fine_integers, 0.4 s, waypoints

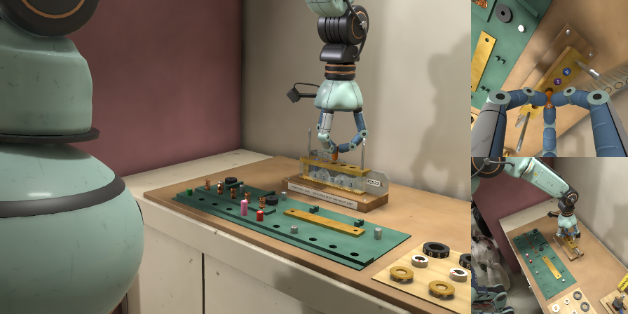R 558 -25 93, -1 0 -100, 99 14 -1, 7, tips 0 -12 132, 9 5 131, -10 6 132. Base. Camera -265 -565 341, 68 68 -26, 71 -70 1
55772,-2535,9338,-20595,-23673,74,702,0,-1186,13192,940,520,13138,-1021,616,13163,0,0,0

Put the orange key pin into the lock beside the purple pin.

55786,-2450,7999,-20590,-23691,65,0,0,-755,12925,434,219,12827,-411,170,12708,-6,2,0
